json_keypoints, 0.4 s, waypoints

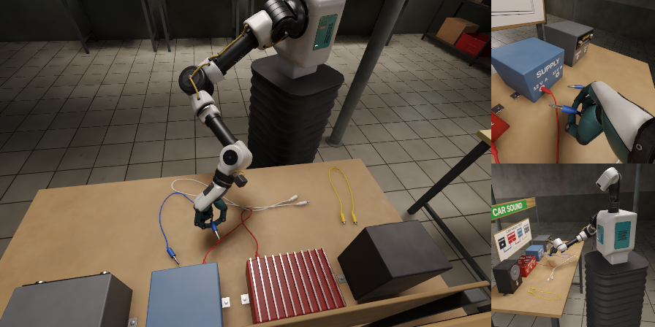R 345 -627 74, 44 -10 -89, -21 -98 1, 2, tips 18 34 107, 18 57 108, 7 44 64, -10 41 57, -21 41 52. Base. Camera 657 -738 716, -55 39 -74, 55 84 3
{"arm": {"points": [291.4, -614.9, 181.3, 347.0, -616.8, 74.4, 342.3, -638.2, 74.5], "thumb": [18.0, 33.6, 106.6], "index": [18.5, 56.9, 107.8], "middle": [6.8, 44.0, 63.6], "ring": [-9.6, 41.0, 57.3], "little": [-21.4, 40.7, 51.8]}, "base": [0.0, 0.0, 0.000]}

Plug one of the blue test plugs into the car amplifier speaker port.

{"arm": {"points": [346.0, -499.6, 192.1, 401.6, -507.2, 85.6, 395.4, -526.2, 85.5], "thumb": [21.0, 55.6, 91.6], "index": [23.0, 37.4, 94.2], "middle": [6.8, 44.5, 63.0], "ring": [-10.6, 41.9, 56.5], "little": [-21.2, 41.1, 51.3]}}
